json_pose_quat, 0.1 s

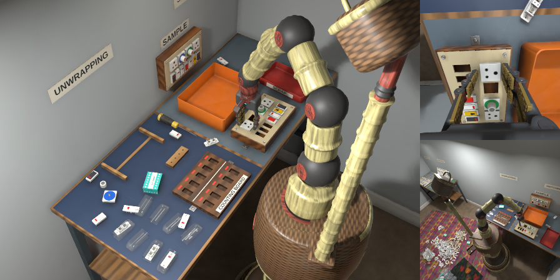R 303 -427 71, -3 -11 -99, 94 -34 1, 56. Base. Camera 138 915 1474, 16 -64 -75, -97 -24 0
{"arm": {"position": [0.303, -0.427, 0.071], "rotation": [0.038, 0.818, 0.573, -0.043], "gripper": 0.056}, "base": [0.000, 0.000, 0.000]}

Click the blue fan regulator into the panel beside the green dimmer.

{"arm": {"position": [0.308, -0.421, 0.104], "rotation": [0.038, 0.815, 0.576, -0.042]}}
